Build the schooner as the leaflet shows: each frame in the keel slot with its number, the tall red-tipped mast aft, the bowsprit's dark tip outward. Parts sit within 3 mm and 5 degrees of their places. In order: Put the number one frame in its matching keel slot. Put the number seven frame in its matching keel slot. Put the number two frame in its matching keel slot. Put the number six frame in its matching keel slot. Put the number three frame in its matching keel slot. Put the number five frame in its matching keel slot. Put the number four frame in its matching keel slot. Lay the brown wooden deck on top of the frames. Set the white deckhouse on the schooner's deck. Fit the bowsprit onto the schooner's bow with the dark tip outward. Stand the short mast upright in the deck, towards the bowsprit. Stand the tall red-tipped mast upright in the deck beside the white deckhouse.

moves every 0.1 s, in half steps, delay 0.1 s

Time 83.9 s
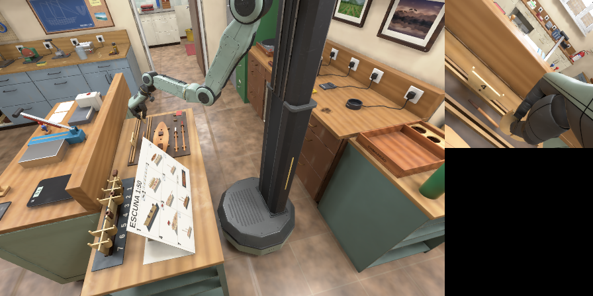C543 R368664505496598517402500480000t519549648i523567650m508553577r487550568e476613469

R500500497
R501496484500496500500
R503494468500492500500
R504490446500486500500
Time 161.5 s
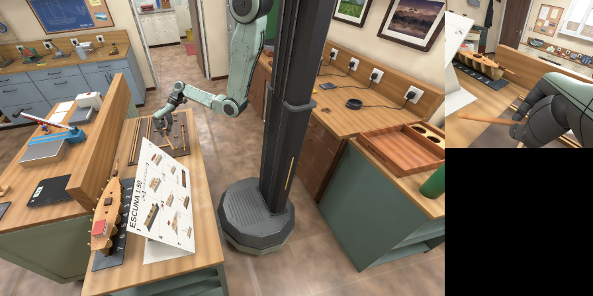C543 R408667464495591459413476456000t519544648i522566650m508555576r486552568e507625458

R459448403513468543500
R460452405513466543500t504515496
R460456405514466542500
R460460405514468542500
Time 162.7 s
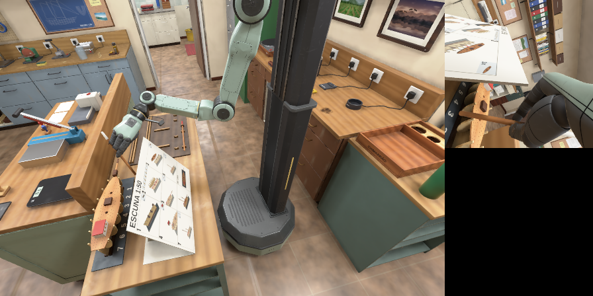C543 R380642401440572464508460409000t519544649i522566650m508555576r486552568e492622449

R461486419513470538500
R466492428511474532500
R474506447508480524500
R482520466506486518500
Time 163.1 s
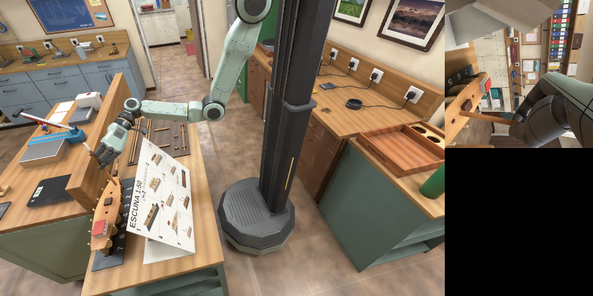C543 R371638383431557456538476410000t519544649i522566650m508555576r486552568e481618444

R490530483
R496530495502498503500
R500518500
hold
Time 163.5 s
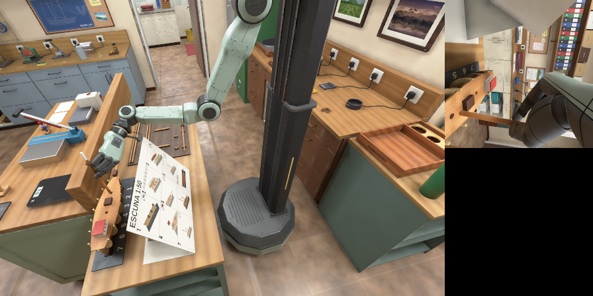C543 R369644377429553453545483412000t519544649i522566650m508555576r486552568e477616442

hold
hold
hold
R499500498504500502500
R499500498507500502500
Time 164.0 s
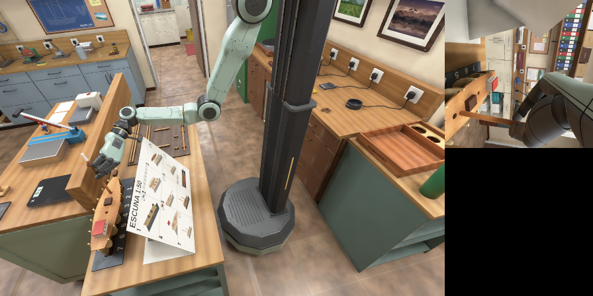C543 R369644378429553453545483412000t519544649i522566650m508555576r486552568e477616442

R500500500507500502500
R500502500505500504500
R500506500
R500508500t504515495i502486495
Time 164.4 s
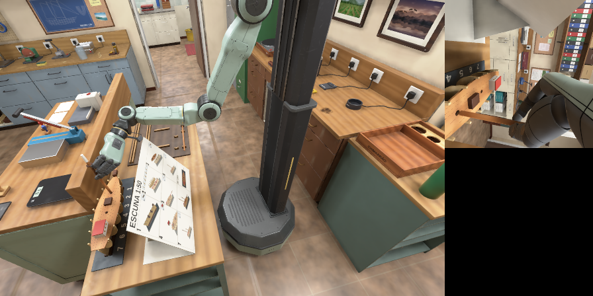C543 R368645377428553456545488412000t519544649i522566650m508555576r486552568e478616442

R502510499
R502510499
R500510500
R500514500
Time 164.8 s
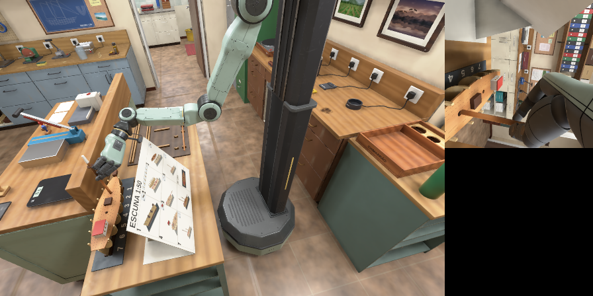C543 R368646377428553456545488412000t519544648i522567650m508555576r486552568e478616442

R500500500
hold
hold
hold
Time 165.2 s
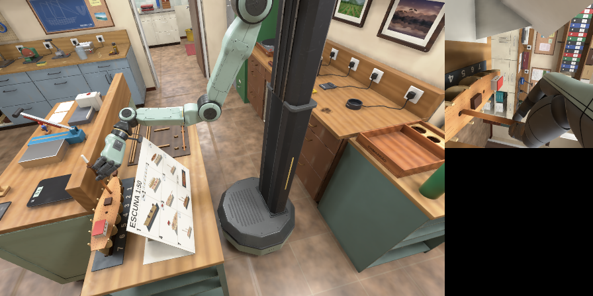C543 R368646377428553456545488412000t520544648i522567650m508555576r486552568e478616442

hold
hold
R500490500
R499484498
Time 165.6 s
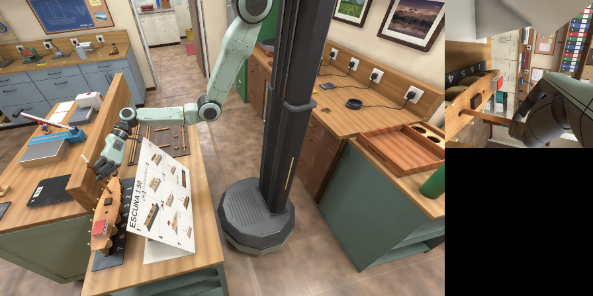C543 R369646377428553456545488412000t520544648i522567650m508555576r486552568e478616442

hold
R500496500
hold
hold
hold
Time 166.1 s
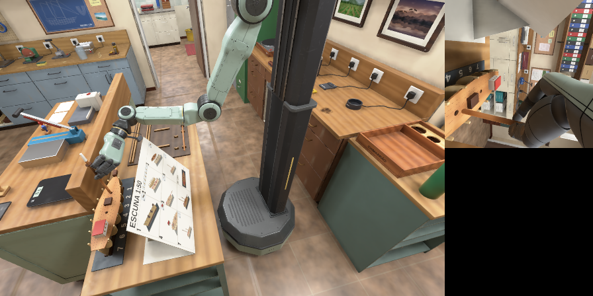C543 R368644377428553456545488412000t520544648i522567650m508555576r486552568e478616441

R500502500504500502500
R501504502505500504500
R501506502505500504500
R501508502
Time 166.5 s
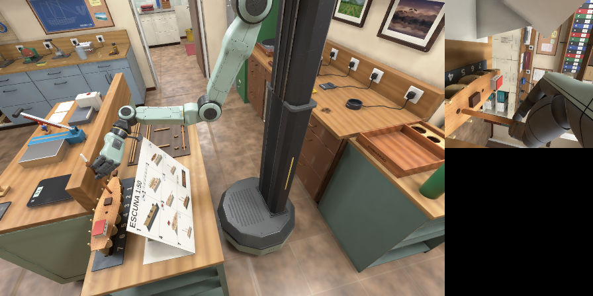C543 R368645378427553457546491411000t520544648i522567650m508555576r486552568e478616441

R501508502501502502500
R500510500
R502510499500500500500
R502508499
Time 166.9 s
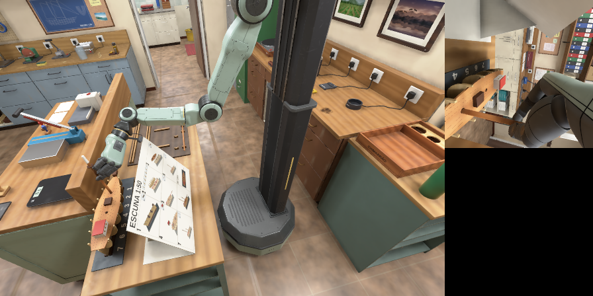C543 R368647378426553458545493411000t520544648i522567650m508555576r486552568e479617441

R500510500
R500512500
R498510501
R501510502
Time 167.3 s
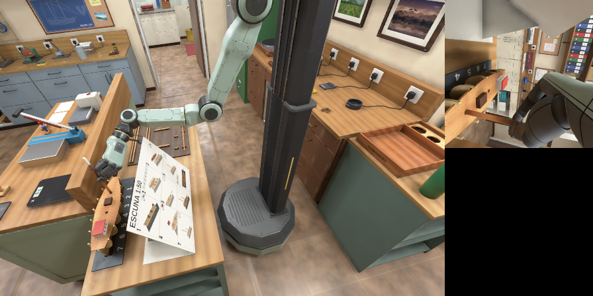C543 R369649377426553458545493411000t520544648i522567650m508555576r486552568e479617441

R500512500
R500512500
R500510500
R500512500
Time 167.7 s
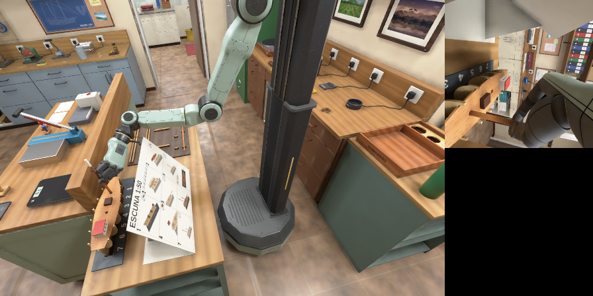C543 R368651378426553458545493411000t520544648i522567650m508555576r486552568e479617441

R500512500
R500510500
R500510500
R500510500
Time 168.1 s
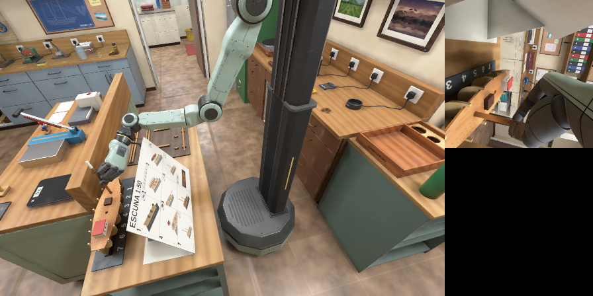C543 R368654378426553458545493411000t520544648i522567650m508555576r486552568e479617441

hold
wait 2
Rt499494499i499503500
Rt500496499
Rt501495499
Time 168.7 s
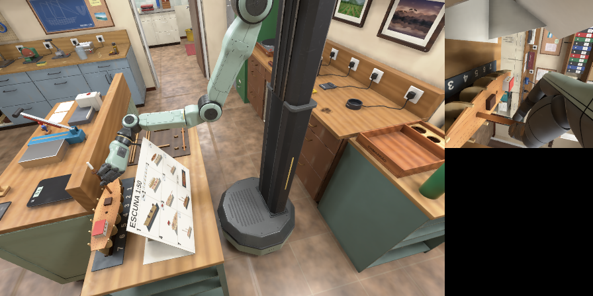C543 R368655378426553458545493411000t520543648i522567650m508555576r486552568e479617441

Rt500492500i499503500
Rt498490501i501503500
Ri501503500
Rt498497501i501503500
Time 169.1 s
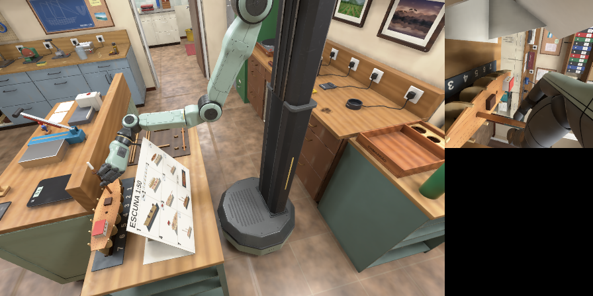C543 R368655378426553458545493411010t520533648i521571650m508555576r486552568e479617441

Ri501503500
Ri501503500
Ri502503500
Ri502503500
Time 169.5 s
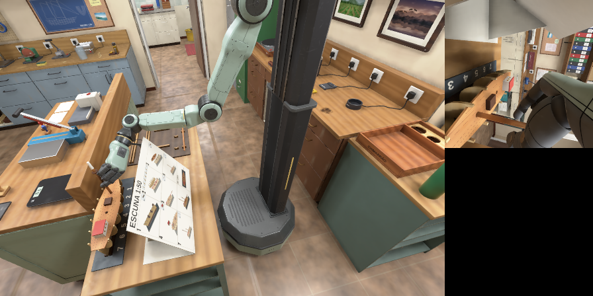C543 R368655378426553458545493411015t518530649i523575650m508555576r486552568e479617441

Ri502503500
Ri502503500
Ri502503500
Ri501503500
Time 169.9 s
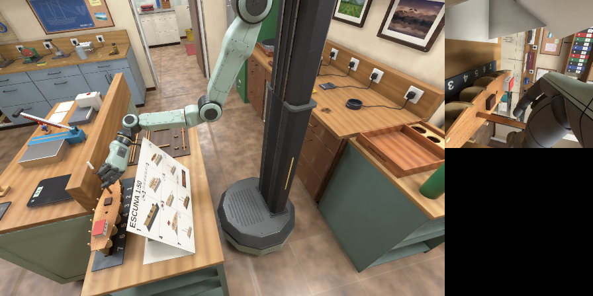C543 R368655378426553458545493411017t518530649i526579650m508555576r486552568e479617441

Ri500503500
Ri500503500
Rt502501500i498502500m500498506r500497505
R504492502t502503500i493500500m500498514r500496512
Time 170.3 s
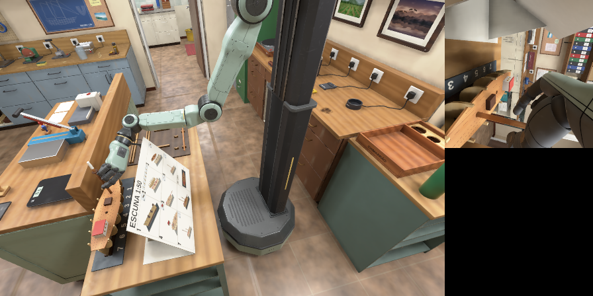C543 R368655378426553458545493411019t518530649i527582650m508555576r486552568e479617441

R509480506t502507499i495495499m500499511r500497509
R517468510t501500500i496499500m500500507r500500506
R524458515t500498500i499499500r500500502
R530456517
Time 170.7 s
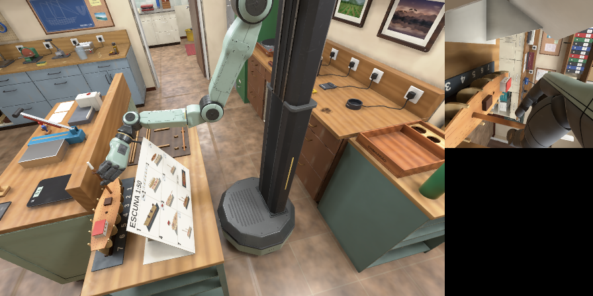C543 R370651379426553458545493411013t520535648i521581650m508552589r487548578e481618442

R537460519
R533466517
R522478513
R513490508
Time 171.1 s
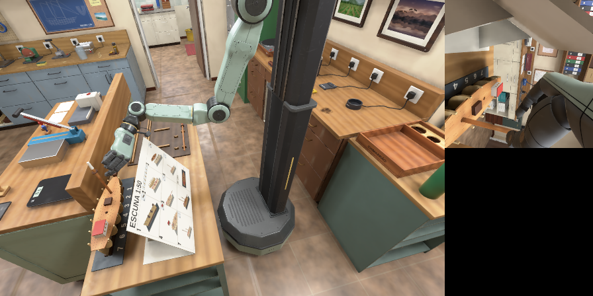C543 R378642383426553458545493411016t520532649i520581650m508552590r487548579e488621444

hold
hold
hold
hold
